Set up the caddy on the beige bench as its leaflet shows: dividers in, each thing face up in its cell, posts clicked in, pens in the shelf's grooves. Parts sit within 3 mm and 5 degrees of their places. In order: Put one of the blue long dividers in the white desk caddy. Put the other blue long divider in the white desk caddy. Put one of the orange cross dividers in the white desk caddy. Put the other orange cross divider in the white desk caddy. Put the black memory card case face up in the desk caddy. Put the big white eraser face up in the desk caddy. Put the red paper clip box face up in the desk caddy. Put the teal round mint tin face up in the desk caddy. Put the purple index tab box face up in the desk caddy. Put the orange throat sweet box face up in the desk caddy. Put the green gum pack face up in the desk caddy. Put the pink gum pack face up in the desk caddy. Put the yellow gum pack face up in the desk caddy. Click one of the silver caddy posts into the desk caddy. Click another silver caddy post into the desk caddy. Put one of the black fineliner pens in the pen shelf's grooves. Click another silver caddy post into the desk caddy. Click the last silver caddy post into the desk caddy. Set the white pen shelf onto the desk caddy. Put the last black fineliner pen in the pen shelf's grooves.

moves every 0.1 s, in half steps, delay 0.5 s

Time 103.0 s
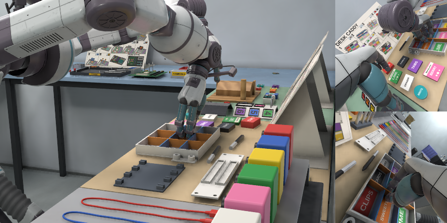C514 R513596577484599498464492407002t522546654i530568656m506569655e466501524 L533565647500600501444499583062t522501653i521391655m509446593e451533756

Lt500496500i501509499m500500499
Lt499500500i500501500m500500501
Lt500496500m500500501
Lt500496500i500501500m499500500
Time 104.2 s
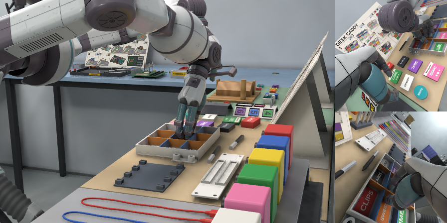C514 R513596577484599498464492407016t521540654i530576654m506576655e466501524 L533565647500600501444499583024t522474652i522413654m508446590e451533756

hold
R500490500 L503504492500498500500
R500476500 L507510480500492500500
R496458492500494500500 L513522460500484500500
R490442480500484500500 L518534439498476499500
R481442456501468498500e462442454 L524544418498470499500
R469454432501450496500 L528550406500466497500
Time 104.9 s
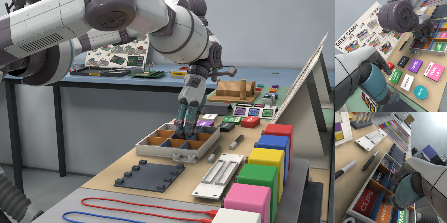C514 R513596577484599498464492407016t521540654i530576654m506576655e466501524 L533565647500600501444499583032t521478653i522406655m508446593e451533756

R460468413502436494500 L528554399500462497500
R457470408504432495500 L529554397498462496500e581474431
R458470406502432497500 L528556406498464496500
R458470409502432497500e399466375 L524560421498470496500
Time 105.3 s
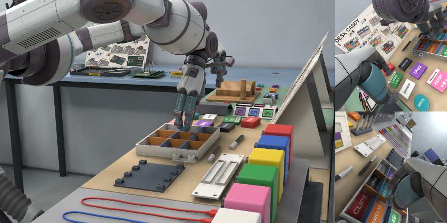C514 R512586574485599496471492405016t521540654i530576654m506576655e464496522 L536570637499600500434499575032t521478653i522406655m508446593e456530753

R458472409502432497500e386478368 L517558448500480497500
R457470408505432496500e370492360 L506550475500490497500
R457470411505434496500e360510360 L502530494
R459472415506436499500e354526368 L500514500
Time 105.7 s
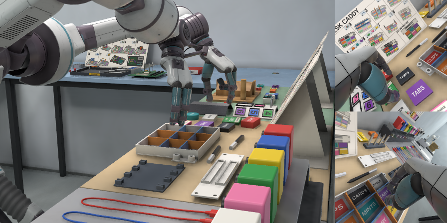C514 R504580557490599493514494401016t521540654i530576654m506576655e451485503 L542581617500600500417500556032t521478653i522406655m508446593e471523740

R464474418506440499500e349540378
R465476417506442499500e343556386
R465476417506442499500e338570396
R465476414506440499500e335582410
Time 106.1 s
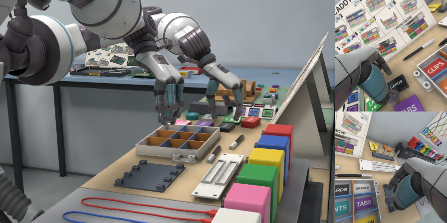C514 R496574539496600492559495419016t521540654i530576654m506576655e428480477 L545592608501600500411501545032t521478653i522406655m508446593e482522730

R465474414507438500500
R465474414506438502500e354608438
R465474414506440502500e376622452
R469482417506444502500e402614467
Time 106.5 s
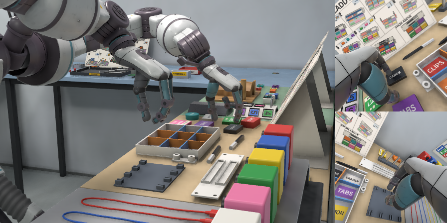C514 R489569522500600493587497451016t521540654i530576654m506576655e398487453 L545593608501600499411502545032t521478653i522406655m508446593e482523730

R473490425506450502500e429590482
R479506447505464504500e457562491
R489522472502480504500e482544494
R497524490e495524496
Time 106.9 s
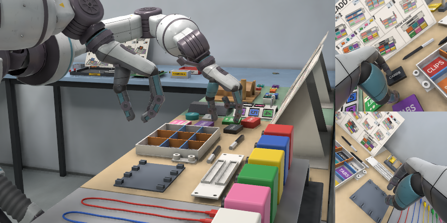C514 R481563506501600496600498493016t521540654i530576654m506576655e367505438 L544593608502600499411502545032t521478653i522406655m508446593e482523730

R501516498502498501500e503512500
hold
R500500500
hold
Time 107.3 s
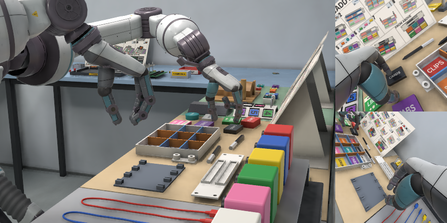C514 R476562493501600499597499523016t521540654i530576654m506576655e351524433 L545593608502600499411502545032t521478653i522406655m508446593e482523730

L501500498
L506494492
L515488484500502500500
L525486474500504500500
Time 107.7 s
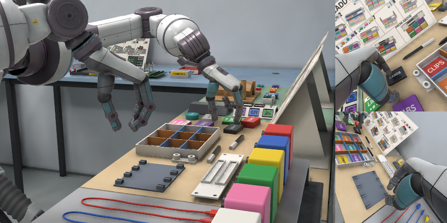C514 R476565493500600500597500525016t521540654i530576654m506576655e350527433 L545593608501600499411502545032t521478653i522406655m508446593e482523730

L529492472502504501500
L520506480
L509516492500502500500
L501514498
hold
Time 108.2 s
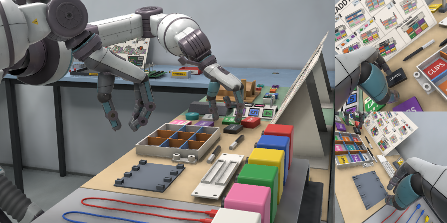C514 R476565493500600500597500525016t521540654i530576654m506576655e350527433 L546592607501600499411502546032t521478653i522406655m508446593e483522728

hold
L500502500
hold
hold
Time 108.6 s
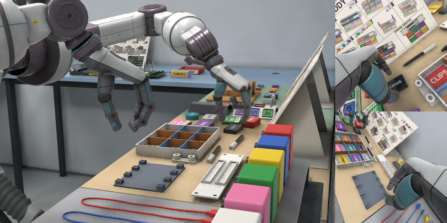C514 R476565493500600500597500525016t521540654i530576654m506576655e350527433 L550592603501600500412500547032t521478653i522406655m508446593e486521723

L499508502
L500516503500498500500
L502524501
L501524498
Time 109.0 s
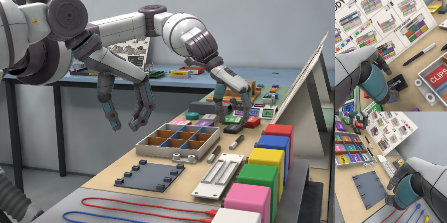C514 R476565493500600500597500525016t521540654i530576654m506576655e350527433 L550593603501600500412501548032t521478653i522406655m508446593e486521723

L500522500
L500516500
hold
hold
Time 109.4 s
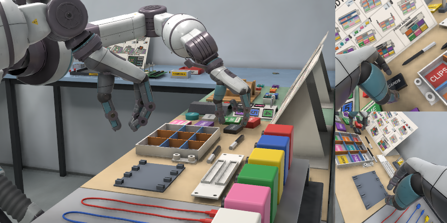C514 R476565493500600500597500525016t521540654i530576654m506576655e350527433 L550595603501600500412501547032t521478653i522406655m508446593e486522723

hold
Lt500497500i500502500
Lt500494500i500505500
hold
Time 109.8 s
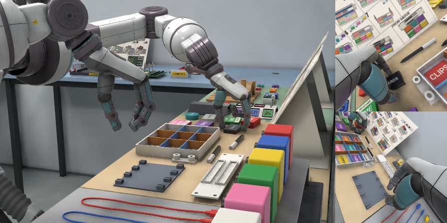C514 R476565493500600500597500525016t521540654i530576654m506576655e350527433 L550598603501600500412501547032t521478653i522406655m508446593e487523723

L500506500i500505500
Lt500495500i500505500
Lt500495500i500505500
Li501505500
Lt500498500i500501500
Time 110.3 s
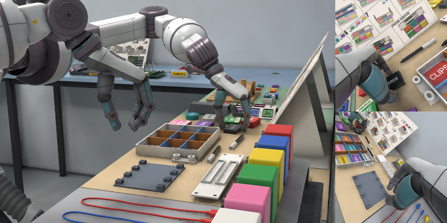C514 R476565493500600500597500525016t521540654i530576654m506576655e350527433 L550598603500600500412500547031t521478653i522408655m508446593e487523723

Lt501493499i501506499m500500499
Lt501487497i501511497m500501496
L502504501t502483497i502514497
L502496501m500500496e497508508
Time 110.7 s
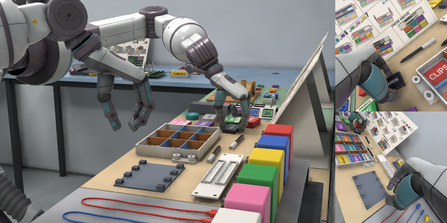C514 R476565493500600500597500525016t521540654i530576654m506576655e350527433 L550598603500600500412500547024t521474654i522414655m508446593e487523723

L500482500498500499500i502513497m500500496
L497462498i502514497m500500496
L494446491m500500496
L478448466496498502500m500500496
L458460439492494504500
